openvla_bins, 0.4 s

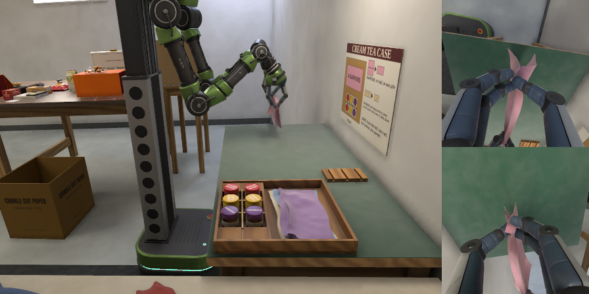R 247 -193 1376, 4 94 34, -99 -2 16, 0, tips 0 -11 143, 12 0 145, -12 2 145. L 263 -275 1556, 4 94 35, 100 -4 -2, 0, tips 0 4 142, 12 -11 143, -12 -4 145. Base. Camera 487, -5 -93 -35

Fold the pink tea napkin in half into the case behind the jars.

165 125 124 128 128 128 0 128 128 128 128 128 128 128 128 128 165 126 123 128 128 128 0 128 128 128 128 128 128 128 128 128 128 128 128
